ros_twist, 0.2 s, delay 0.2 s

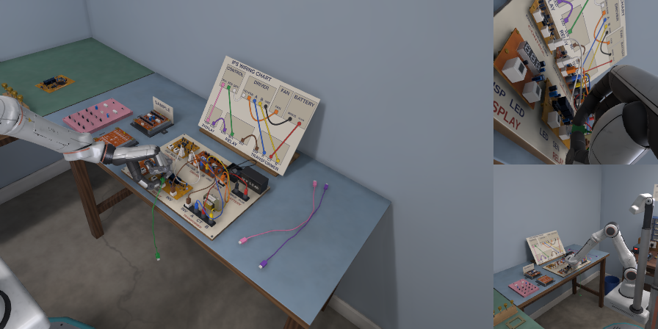R 662 6 858, 18 -64 -74, 94 -12 32, 0, tips 20 53 154, 26 81 156, 9 64 89, -15 61 79, -31 60 72. Base. Camera 136 -671 1719, 62 42 -66, 63 -77 11

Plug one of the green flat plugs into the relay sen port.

twist: {linear: {x: -0.004, y: -0.006, z: -0.002}, angular: {x: 0.00, y: 0.01, z: 0.15}}
gripper: {position: 0.000}
thumb: {thumb_x: -0.003, thumb_y: -0.005, thumb_z: 0.005}
index: {index_x: 0.000, index_y: 0.005, index_z: 0.005}
middle: {middle_x: 0.000, middle_y: 0.000, middle_z: 0.000}
ring: {ring_x: 0.000, ring_y: 0.000, ring_z: 0.000}
little: {little_x: 0.000, little_y: 0.000, little_z: 0.000}
cmd_vel: {linear: {x: 0.000, y: 0.000}, angular: {z: 0.00}}
